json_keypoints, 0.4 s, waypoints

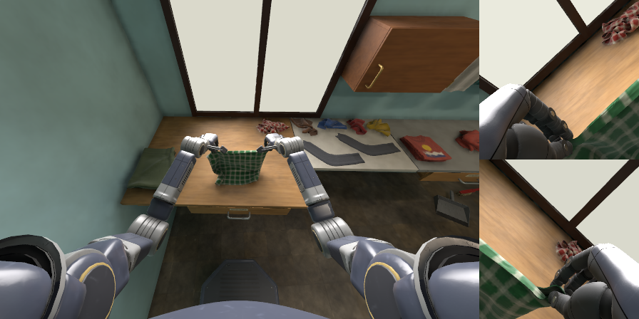R 642 -143 962, 19 3 -98, 97 17 20, 0, tips 18 51 122, 22 66 125, 3 60 125, -13 59 122, -28 61 109. L 643 125 961, 19 -4 -98, -96 18 -20, 0, tips 16 -41 125, 22 -53 127, 6 -50 125, -13 -47 122, -28 -49 109. Base. Head 0 52. Camera 110 0 1566, 61 0 -79, 0 -100 0
{"right": {"points": [619.1, -146.5, 1080.0, 632.8, -144.5, 960.4, 652.1, -141.1, 964.4], "thumb": [17.9, 51.3, 121.9], "index": [21.7, 65.6, 124.6], "middle": [3.3, 59.6, 125.0], "ring": [-12.5, 59.3, 122.0], "little": [-27.7, 61.1, 109.4]}, "left": {"points": [620.0, 129.2, 1078.8, 633.7, 126.6, 959.2, 653.0, 123.1, 963.1], "thumb": [15.8, -40.7, 124.6], "index": [22.4, -53.4, 126.5], "middle": [6.3, -50.5, 125.5], "ring": [-12.6, -47.1, 121.9], "little": [-28.0, -49.0, 108.8]}, "base": [0.0, 0.0, 0.000], "head": [0.001, 0.906]}

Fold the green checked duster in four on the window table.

{"right": {"points": [660.5, -146.3, 1050.5, 670.5, -145.2, 930.5, 690.3, -141.8, 933.9], "thumb": [19.8, 79.0, 103.7], "index": [20.6, 49.9, 119.3], "middle": [4.3, 48.9, 120.3], "ring": [-12.5, 59.4, 122.0]}, "left": {"points": [662.2, 128.8, 1049.6, 672.6, 127.1, 929.7, 692.0, 123.5, 933.0], "thumb": [19.9, -78.0, 103.8], "index": [18.5, -29.5, 115.1], "middle": [5.2, -40.1, 120.0], "little": [-27.9, -49.8, 108.7]}, "base": [-0.1, 0.0, 0.000]}
